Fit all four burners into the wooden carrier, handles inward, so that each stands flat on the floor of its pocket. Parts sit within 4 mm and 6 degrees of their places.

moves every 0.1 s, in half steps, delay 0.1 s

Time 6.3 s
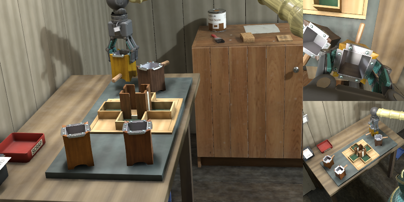C522 R458645724500600500408500538079e575575748

R507408437500550500500
R508428422500562500500e496448469
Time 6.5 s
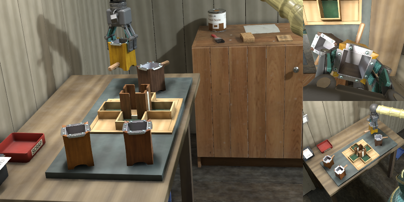C522 R458633720500600500413500550079e576570746

R509450419500566500500e494454468
R509466420500566500500e493454466
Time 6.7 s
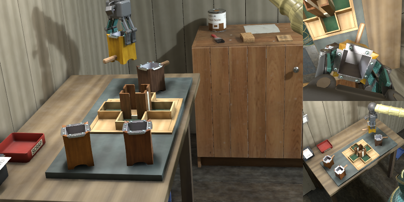C522 R459625711499600500428499569079e576563742

R509476420500568500500e492454463
R507478420500568500500
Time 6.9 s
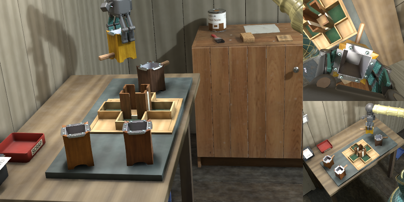C522 R460621703499600501447499585079e575558738

R508482416502568501500
R507484418502568501500
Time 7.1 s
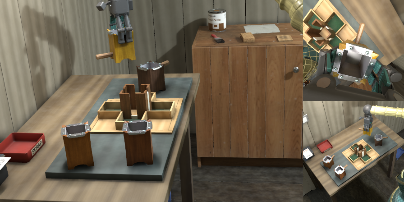C522 R461619694500600502471498596079e574553734

R507488418502566501500e487452447
R507492420502566501500e486456444
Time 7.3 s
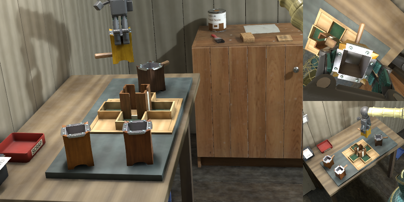C522 R462618685500600503497497600079e573546727

R505494419502568501500e484454437
R505496419501568498500e483454433
